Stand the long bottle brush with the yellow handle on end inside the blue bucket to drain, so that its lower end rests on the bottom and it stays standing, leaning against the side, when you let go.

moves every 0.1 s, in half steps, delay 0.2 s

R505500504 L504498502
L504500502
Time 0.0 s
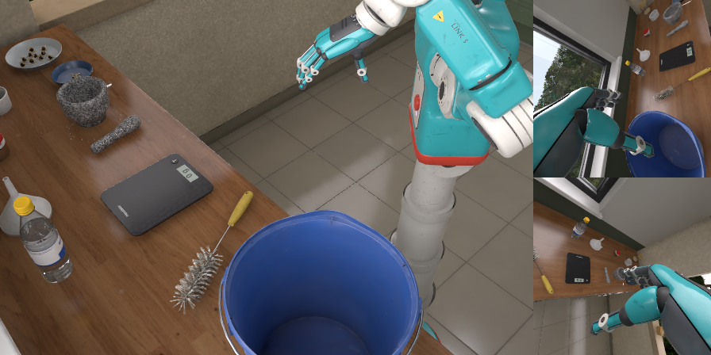C546 R501593469500600500400500509063t510492581i514569582m503570583r492570580l481569568e552588499 L520602398500600500600500491063t510508581i514431582m503430583r492430580l481431568e572603379

L505502498500498500500
L508506488502494501500
L510514478506488501500e511516490
L511520472507486499500e515520487
L511528468509484500500e514528484
L509536467512484499500e510536483
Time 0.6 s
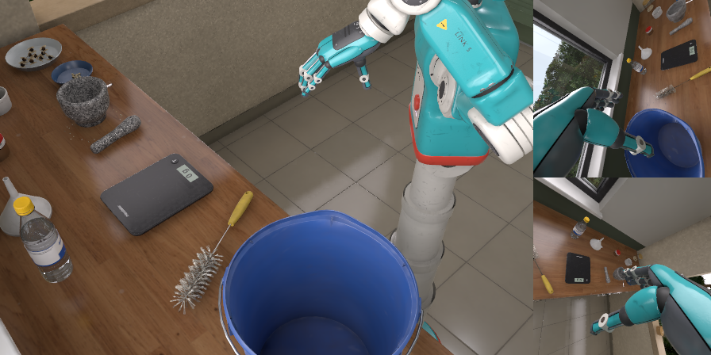C546 R501593469500600500400500509063t510492581i514569582m503570583r492570580l481569568e552588499 L521605394500600503600500497063t510508581i514431582m503430583r492430580l481431568e574607377

L507544472512484497500e508542484
L500548480513488495500e501546485
L495552491513492495500e495546487
L489554504513496495500e481550489
L482552520511502496500e471550491
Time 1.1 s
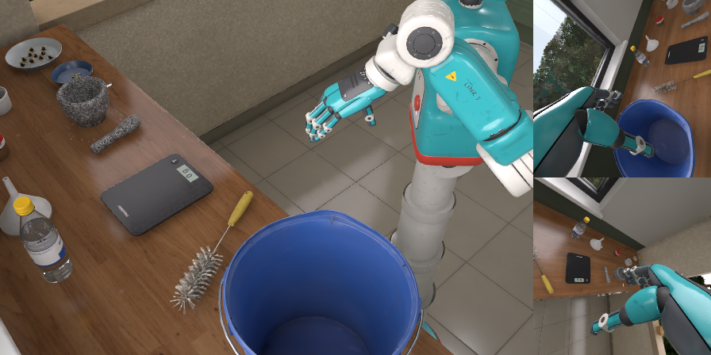C546 R501593469500600500400500509063t510492581i514569582m503570583r492570580l481569568e552588499 L521616387502599515599497510063t510508581i514431582m503430583r492430580l481431568e575618373

L477546535505506498500e465540499
L475536548501510498500e461534504
R505500503e498496499 L474528556496514498500e452524508
Re499502493 L475518563493516501500e450514512
L478508565489516504500e452504517
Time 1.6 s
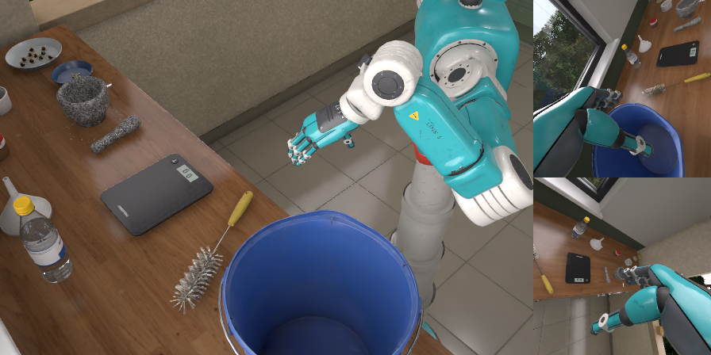C546 R501593469500600500400500509063t510492581i514569582m503570583r492570580l481569568e552587500 L515628394506598521600493505063t510508581i514431582m503430583r492430580l481431568e566628373

L484502561487516505500e454498518
Re496506494 L489498557484514506500e461490517
L494496550483512508500e468486516
L496494540486510507500e476486513
L498494532489508506500e479488512
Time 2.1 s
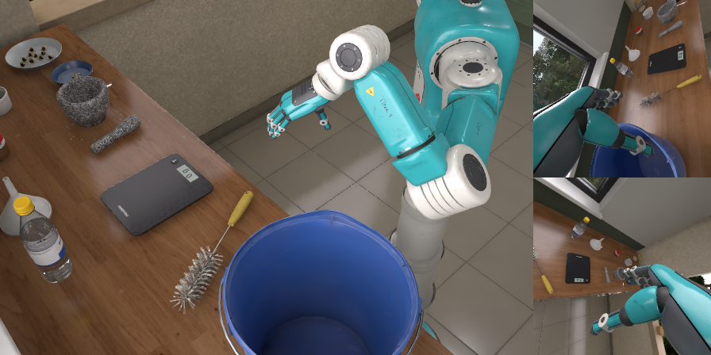C546 R501593469500600500400500509063t510492581i514569582m503570583r492570580l481569568e552588499 L509630410504600508600497492063t510508581i514431582m503430583r492430580l481431568e555627377

L501496522491504505500e485494508
L502498514496502503500e494496504
hold
L504498502
hold
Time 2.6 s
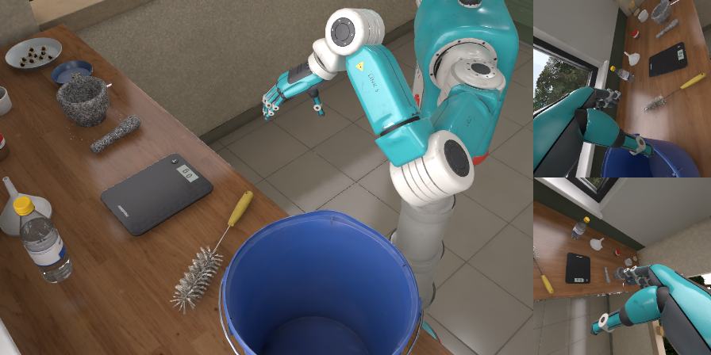C546 R501593469500600500400500509063t510492581i514569582m503570583r492570580l481569568e552588499 L508629416500600500599500487063t510508581i514431582m503430583r492430580l481431568e552625379

hold
hold
L503498504
L505498504
L506498505
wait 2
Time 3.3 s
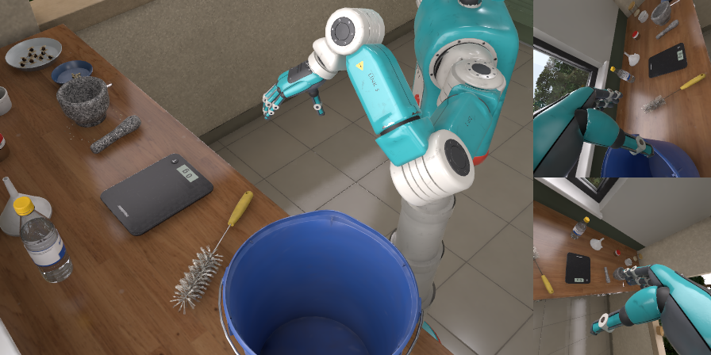C546 R501593469500600500400500509063t510492581i514569582m503570583r492570580l481569568e552588499 L508629416500600500599500487063t510508581i514431582m503430583r492430580l481431568e552625379

hold
L494516522499502502500
L485536542
L475556557498504499500
L470568568498506499500
L469576570500506500500
